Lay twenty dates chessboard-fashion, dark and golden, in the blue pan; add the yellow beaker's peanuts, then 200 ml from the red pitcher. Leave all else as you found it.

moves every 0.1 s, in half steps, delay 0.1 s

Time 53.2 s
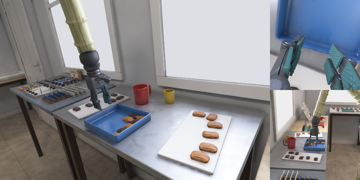C518 R446578445505600505430507429050e441412388

R410504556498502504500e460514537
R409504555498502504500e460518540
R409506555498504504500e457518539
R410508556e455520540
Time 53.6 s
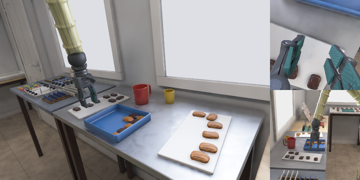C518 R426579458503600503428504431050e431415397

R410510554498502504500e457524539
R421510548498502504500e470526534
R434512541498502504500e497532527
R457518526498502504500e517532520
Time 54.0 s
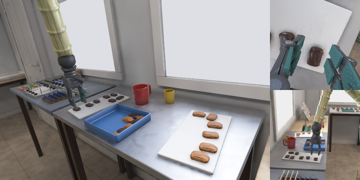C518 R408581469501600501427502432050e421420406

R476520515e525530514
R490512507e520518507
hold
hold
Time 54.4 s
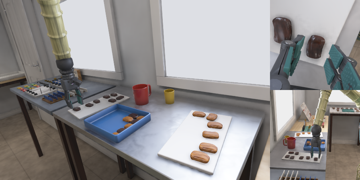C518 R403585472500600500426500433050e425426409

R499500498
R500504500
R500520500500496500500
R499536498500492500500e515528517
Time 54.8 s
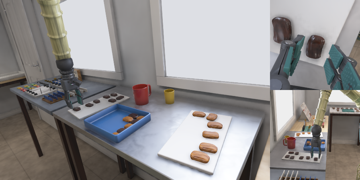C518 R403585472500600500426500432050e425426409

R499530498500494500500e521528512
R501514502e518516504
hold
hold
